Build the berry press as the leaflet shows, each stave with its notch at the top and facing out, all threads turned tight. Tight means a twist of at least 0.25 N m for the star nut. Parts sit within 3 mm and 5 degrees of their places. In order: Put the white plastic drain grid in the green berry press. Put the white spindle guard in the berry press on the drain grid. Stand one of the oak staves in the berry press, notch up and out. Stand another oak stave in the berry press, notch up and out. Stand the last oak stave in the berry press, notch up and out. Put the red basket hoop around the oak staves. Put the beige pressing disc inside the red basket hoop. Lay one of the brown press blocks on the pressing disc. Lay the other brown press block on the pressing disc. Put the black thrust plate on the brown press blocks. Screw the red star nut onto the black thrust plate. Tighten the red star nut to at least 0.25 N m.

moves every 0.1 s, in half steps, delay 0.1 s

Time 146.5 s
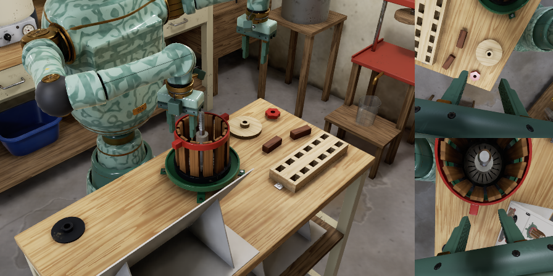C538 R478677480500600500593500464050e413628451 L532661550500600500420500560054e540622620

R397540450500498500500 L491606513500496500500
R390544447500496502500 L491612513500496500500
R388544448 L489614513500494500500
R388544448 L491616515
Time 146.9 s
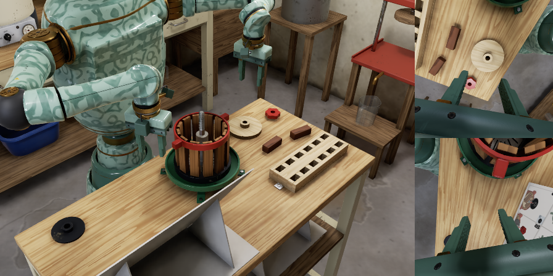C538 R457686469501600500594499466050e391632445 L530683553499600500418499557054e541635623

R388544448499498502500 L491612515498496500500
R390544447499496502500 L491604513498496500500
R390544447 L492584510500496498500
R390546447500498502500 L496560507
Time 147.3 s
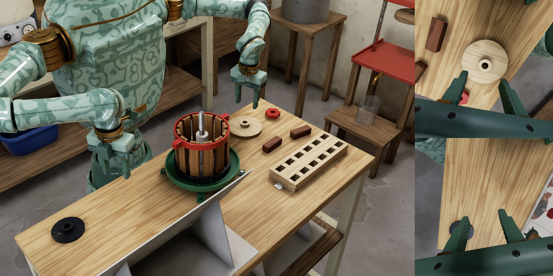C538 R434695458500600500595500468050e365636447 L528706555499600500416499554054e540648627

R388546448500498502500 L499542502500498500500
R390546449498496500500 L500534502
R402544455 L500520500
R416542461500498502500
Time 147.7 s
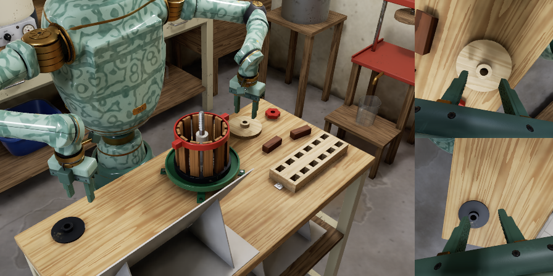C538 R411706447501600500595499470050e343638456 L528715556499600500416499553054e539653627

R444536473
R472532486
R491532496498500500500
R498534499
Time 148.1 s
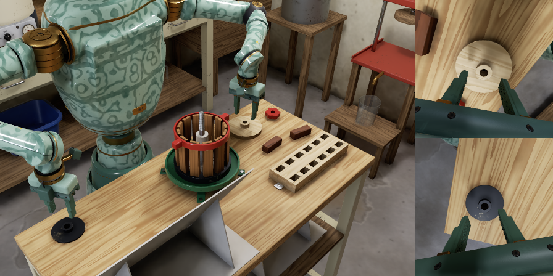C538 R401713442500600500596500471050e335638461 L528716556499600500416499553054e539653627

R500524500
hold
R500500502
hold
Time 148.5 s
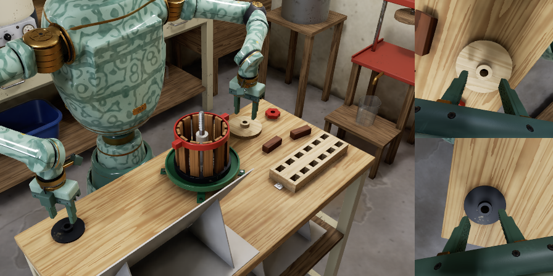C538 R401717442500600500596500470050e336639461 L528715556499600500416499553054e539653627

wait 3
R502498500
hold
hold
R500500500
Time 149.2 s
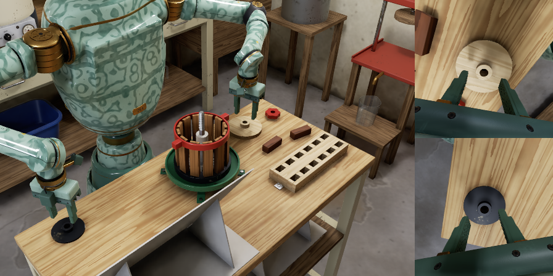C538 R402717442500600500596500470050e336639460 L528715556499600500416499553054e539653627

hold
L499506502
L499516502
L500528500
L500538500
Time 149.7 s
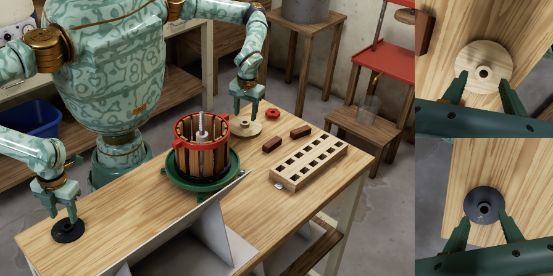C538 R402717442500600500596500470050e336639460 L528718556499600500415499553054e538654627

L500538500
L499532502
L499520502
hold
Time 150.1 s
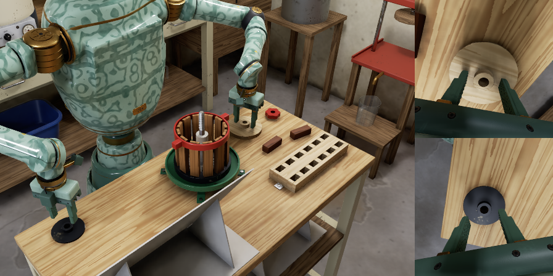C538 R402717442500600500596500470050e336639460 L528725556499600500416499553054e538658627

hold
L500500500
L500500500498500500460
L500500500498500500460
L500498500500500500460
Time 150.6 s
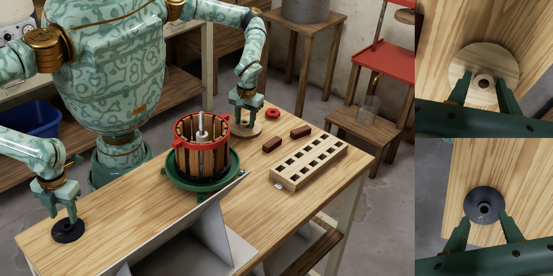C538 R402717441500600500596500470050e336639460 L528726556499600499416499554033e537659627

L500498500500500500490
L500500500500500500490
L499500502500500500490
hold
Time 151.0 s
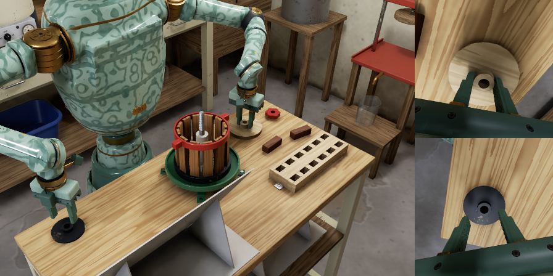C538 R402717442500600500596500470050e336639460 L528726556499600499416499554033e537659627

hold
L500498500
hold
hold
L500480500
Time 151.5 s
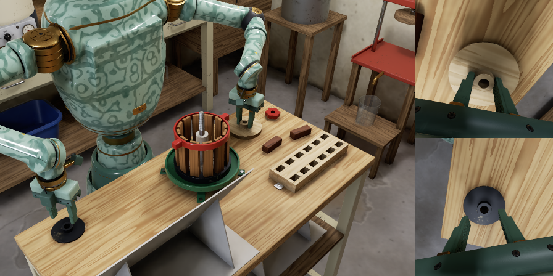C538 R402717442500600500596500470050e336639460 L528726556499600500416499554033e537659627

L498458500
L493426498
L486402493
L469390485500500500500
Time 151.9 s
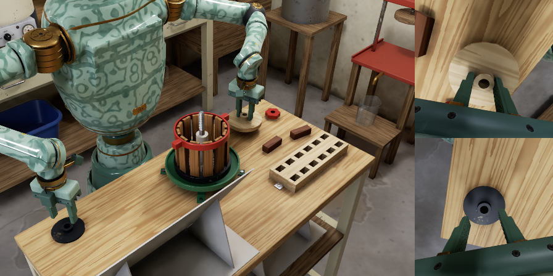C538 R402717442500600500596500470050e336639460 L527715555499600499416500554033e538655627

L453390477
L434398469
L425406463
L422414454
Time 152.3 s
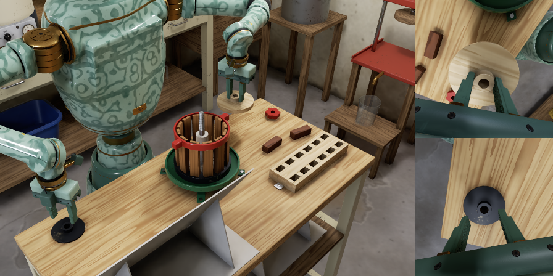C538 R402717442500600500596500470050e336639460 L517693550500600499415500553033e541643621

L427418440
L434422428e486442394
L444424417
L454428408
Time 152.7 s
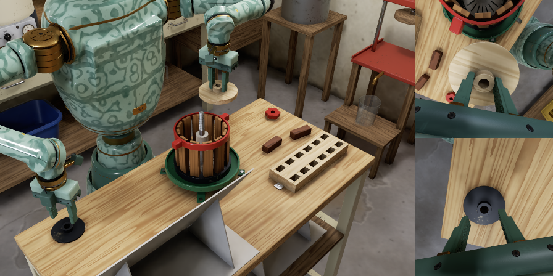C538 R402717441500600500596500470050e336639460 L503677537500600500415499553033e541630601

L461432403
L468436397
L472442396
L475452401
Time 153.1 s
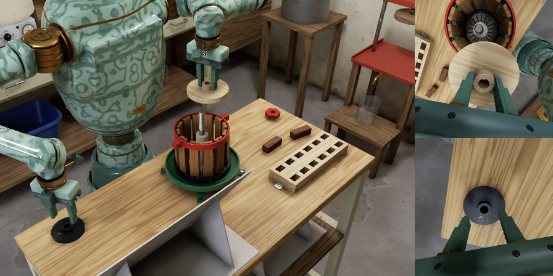C538 R402717441500600500596500470050e336639460 L495663516499600501415499553033e533619581

L480468412e449490430
L487498439
L494526468
L499540488
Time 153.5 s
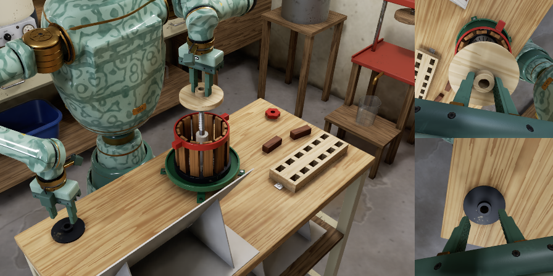C538 R402718441500600500596500470050e336639460 L492659500499600501415499553033e523616566

L500540498
L500526502
L500508502
hold
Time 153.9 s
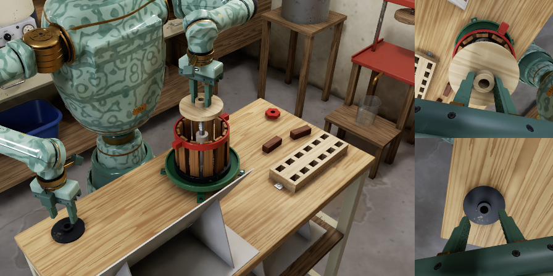C538 R402718441500600500596500470050e336639460 L492666500499600500415500553033e523621564

hold
hold
hold
L500500502
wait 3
L500508500
L500518500
L500530500
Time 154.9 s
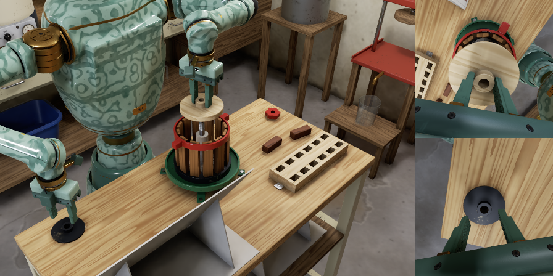C538 R402717441500600500596500470050e336639460 L492667500499600500415500553033e523621564

L500540500
L499558502
L499568502
L498558500498498500500
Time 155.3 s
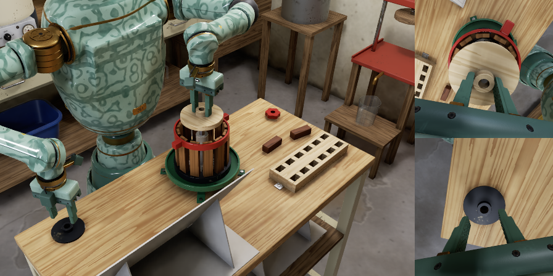C538 R402717441500600500596500470050e336639460 L492676500500600500416500553033e524628564

L500542500e502538500
L500530502
L499522502
L498512500
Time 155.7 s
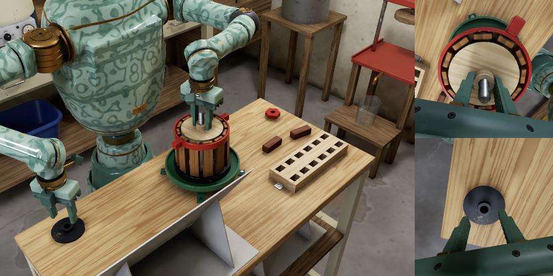C538 R402717441500600500596500470050e336639460 L492686500499600499415500553033e525636564

hold
hold
L500500502500500500517
hold
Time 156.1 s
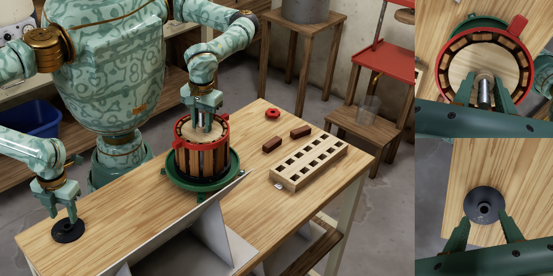C538 R402717441500600500596500470050e336639460 L492688499499600499415500553033e525637564

hold
hold
L498494500
L500478500
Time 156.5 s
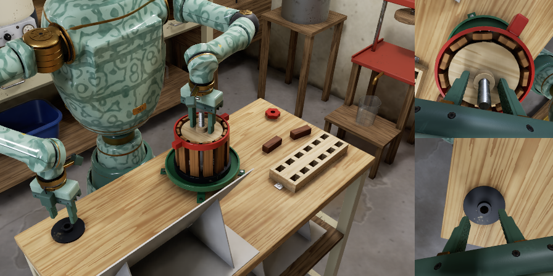C538 R402718441500600500596500470050e336639460 L492688500499600499415500553050e525637564

L500456500
L500432500
L500418502
L501428506500492500500
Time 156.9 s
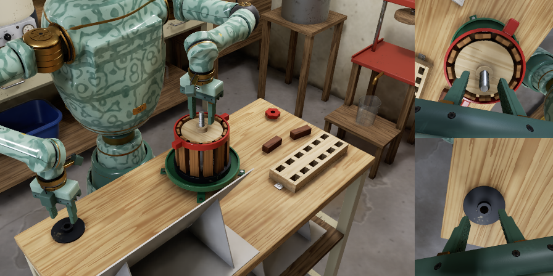C538 R402717441500600500596500470050e336639460 L492677499499600499415500553050e525631564

L508452515500482500500
L526488537502468500500
L543520563502458500538
L556544583500450500500e553520579
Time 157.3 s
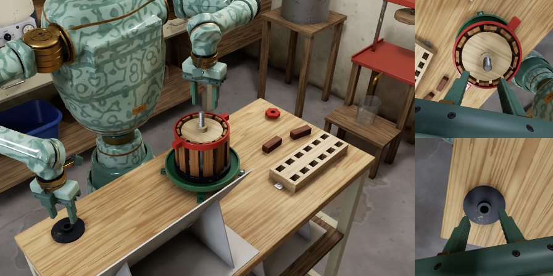C538 R402718441500600500596500470050e336639460 L495670505500600500407500538052e526622568

L564558589500448500500
L573568585502446501500
L583570574502446501500
L593570557502444500500
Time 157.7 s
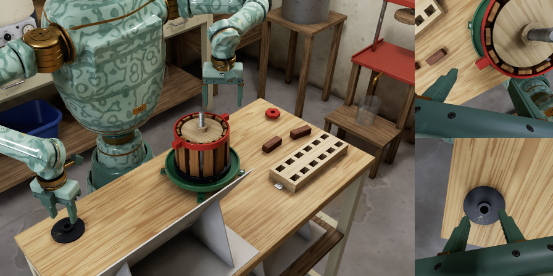C538 R402717442500600500596500470050e336639460 L509683522500600500400500500088e537627587

L599570541500444500500
L605568523500446500500
L610566511502448500500
L608564504502450500500
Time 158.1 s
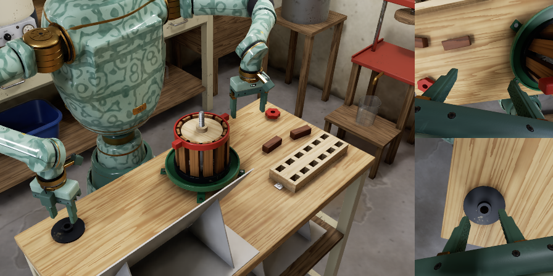C538 R402717442500600500596500470050e336639460 L530697530499600500408499461088e541635601

L599564500500454498500
L570558501500462498500
L541550500500472498500
L516544498500482498500
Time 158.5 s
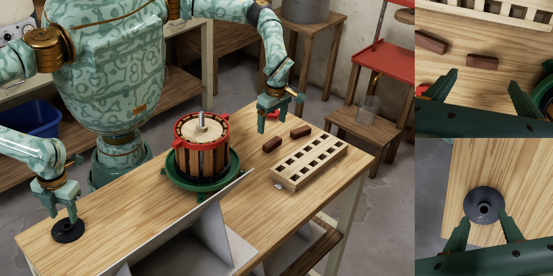C538 R402717442500600500596500470050e336639460 L548710530499600501424500435088e541642601

L503540497498490499500
L500524498
hold
hold
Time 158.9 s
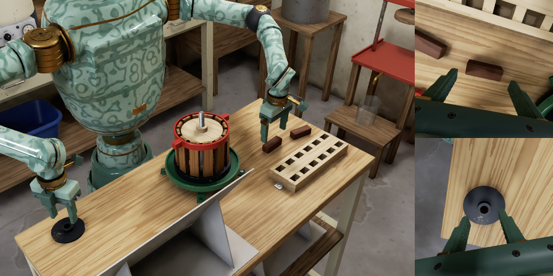C538 R402717442500600500596500470050e336639460 L549717530499600500429500430088e540646600

L498498500
L498502500
L500518500
L500536500
L498546500
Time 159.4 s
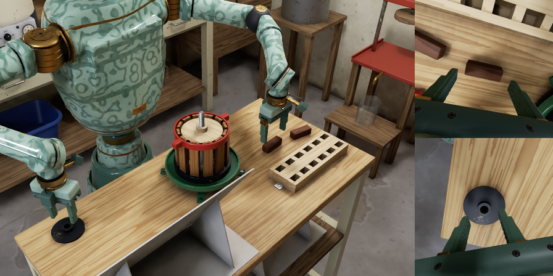C538 R402717442500600500596500470050e336639460 L549719530499600500429500430088e540647600

L498544500
L498526500
L498508500
hold
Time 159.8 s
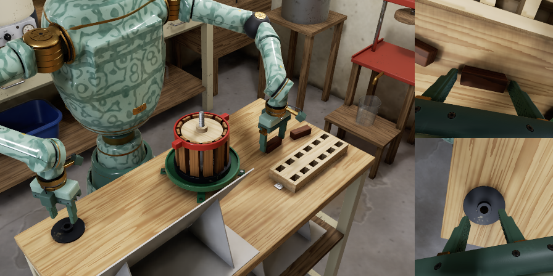C538 R402717442500600500596500470050e336639460 L549727530499600500429500430088e539652599

hold
hold
L500500500500500500460
L500500500500500500460
L500498500500500500460
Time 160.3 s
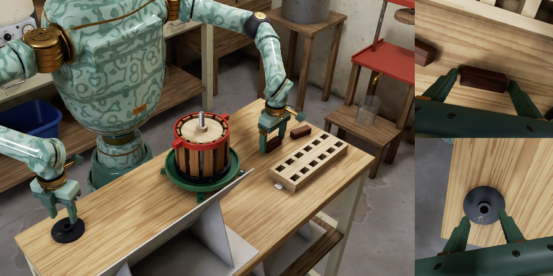C538 R402717441500600500596500470050e336639460 L549727530499600500429500430086e539652599

L500498500500500500490
L500498500500500500490
L499500502500500500490
hold
hold
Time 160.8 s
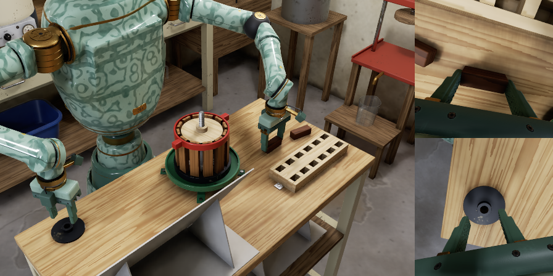C538 R402717441500600500596500470050e336639460 L549727530499600500429500430073e539652599

L500498500
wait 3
L500482500
L498460500
L498428500
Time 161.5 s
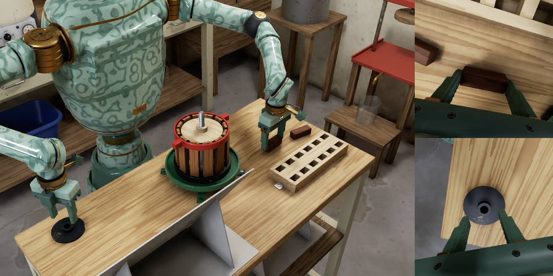C538 R402718441500600500596500470050e336639460 L549725530499600500429500430073e539651599

L494404501
L488388501500502500500
L476382502
L460386504
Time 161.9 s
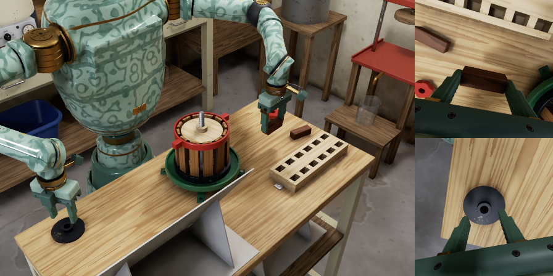C538 R402717441500600500596500470050e336639460 L547705530500600499428500431073e541642601

L444394506
L421416507502502501500
L401438507
L387458502
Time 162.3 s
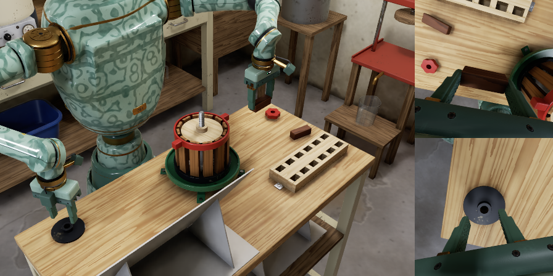C538 R402717442500600500596500470050e336639460 L534685531500600500428500431073e541629603

L381468495
L383474478
L387476460
L397476442500502502500
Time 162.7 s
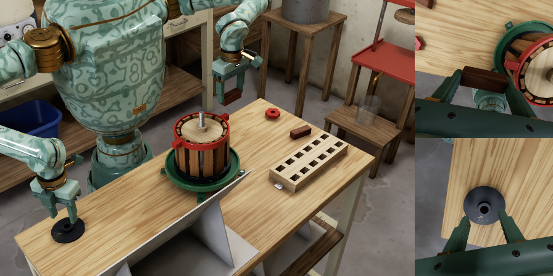C538 R402717442500600500596500470050e336639460 L510679528500600501427501431073e539621597

L407476426
L418480420
L429486421
L447498439
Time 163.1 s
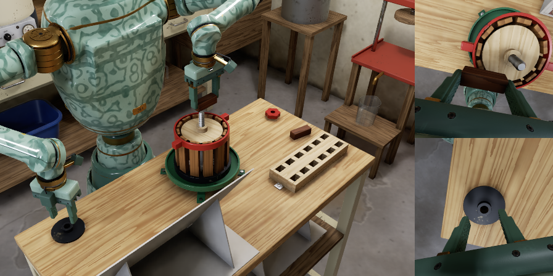C538 R402717441500600500596500470050e336639460 L492675513500600502427501432073e530614577

L465512461
L483526482e493524479
L497532495e504530493
L500522500
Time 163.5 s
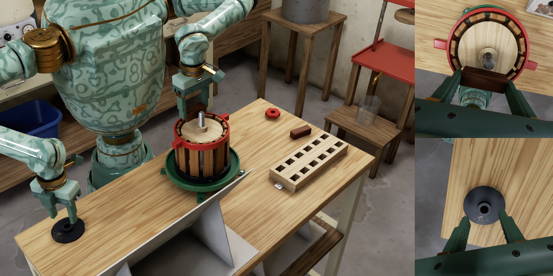C538 R402718442500600500596500470050e336639460 L486678505499600501427500432073e524616567

hold
hold
hold
L500506502
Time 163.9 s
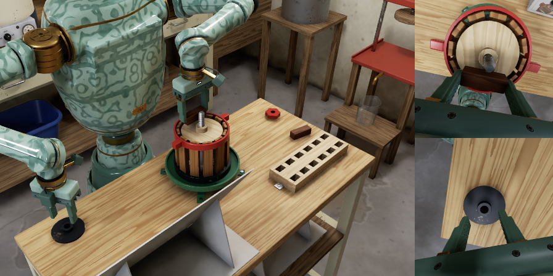C538 R402717441500600500596500470050e336639460 L486680505500600501427500432073e524618567

L499514502
L499518502
L500516500
L500516500
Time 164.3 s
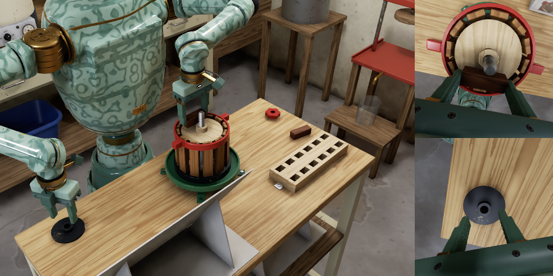C538 R402717441500600500596500470050e336639460 L486683506499600501427500432073e524620566

L500516502
hold
hold
hold
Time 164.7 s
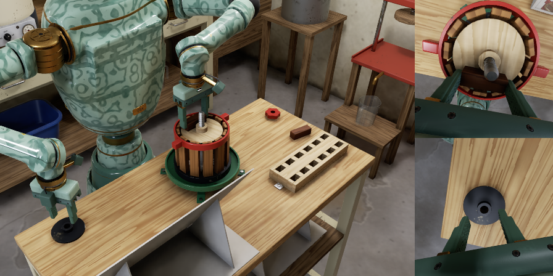C538 R402717441500600500596500470050e336639460 L486685506499600501427500432073e525622566

L498500500498502500511
hold
L500500500500500500500
L500498500
L500494500
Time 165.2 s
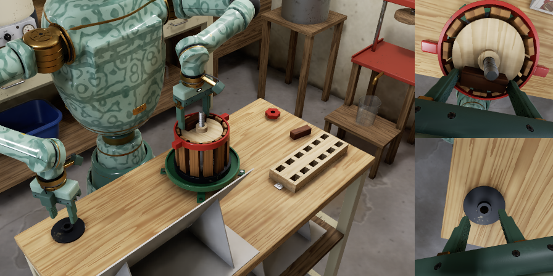C538 R402717442500600500596500470050e336639460 L486685506499600500426500432084e525622566

L500480500
L500462502
L509448510500502500500
L522448523500504500500
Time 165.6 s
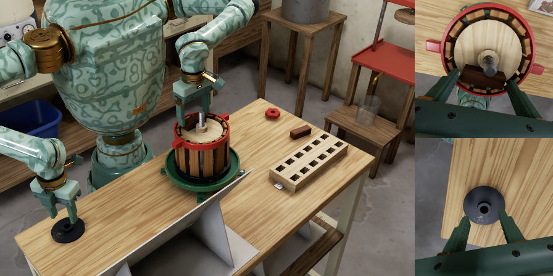C538 R402717441500600500596500470050e336639460 L486682506499600500427500432084e525619567

L545472548500506500500
L569500569500508500500
L582524580500508500500
L585538582502508500504e551542594
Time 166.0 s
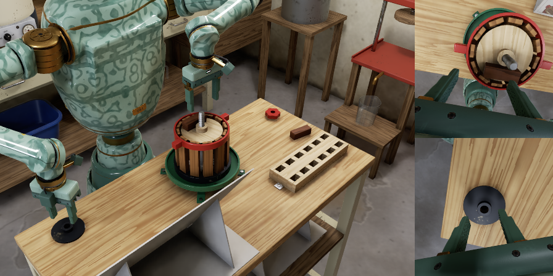C538 R402718441500600500596500470050e336639460 L495675514499600500424499435084e531616578

L588546579502508500500e542550593
L593548574502508500500e535552596
L599548564502506500500
L604546554502506500500
